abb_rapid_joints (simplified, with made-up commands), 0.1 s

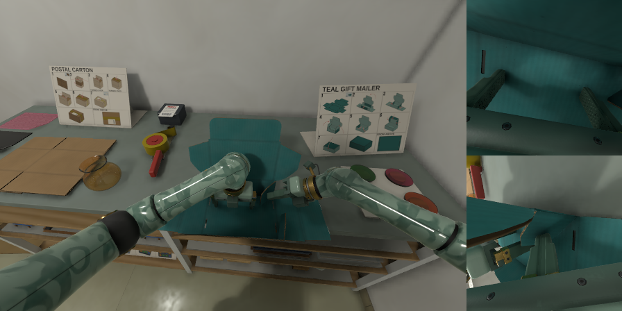R joints 51 44 -65 97 105 -52 37, 485 -91 891, 17 75 -64, 22 -66 -72, 0. L joints 49 10 -58 91 80 -127 106, 464 34 856, 13 0 -99, 3 -100 0, 110. Torso joints 348. Base. Head 5 43. Camera 143 7 1389, 73 6 -69, 9 -100 0
T_ROB_R: MoveAbsJ [51.2,44.1,-65.0,97.2,105.4,-51.7,36.9], v10, fine, tool0;
T_ROB_R: g_MoveTo 0.0;
T_ROB_L: MoveAbsJ [48.9,10.0,-58.3,91.1,80.0,-126.8,105.5], v10, fine, tool0;
T_ROB_L: g_MoveTo 109.5;
Set_torso [347.8];
Set_base [0.0,0.0,0.0];
Set_head [5.1,43.4];

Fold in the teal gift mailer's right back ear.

T_ROB_R: MoveAbsJ [50.6,39.0,-65.1,93.5,99.7,-48.1,34.6], v300, fine, tool0;
T_ROB_L: MoveAbsJ [48.2,10.1,-58.5,90.4,78.5,-125.1,103.6], v50, fine, tool0;
T_ROB_L: g_MoveTo 109.8;
Set_base [0.1,0.0,0.0];
